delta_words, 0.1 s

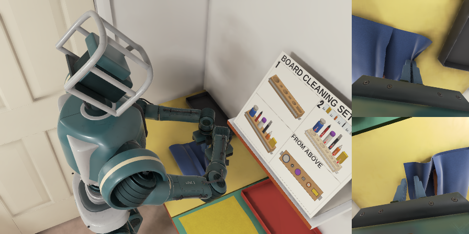R 171 1274 938, 0 100 -1, -91 -1 -41, 20. L 124 1285 1045, 0 100 -1, 91 0 41, 3. Base. Camera 2078, -1 72 70, 100 1 0

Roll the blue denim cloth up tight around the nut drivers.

R right 10 up 5 away 4 tipaway 0 open 21 L left 1 down 2 away 1 tipaway 0 open 3 B500500500
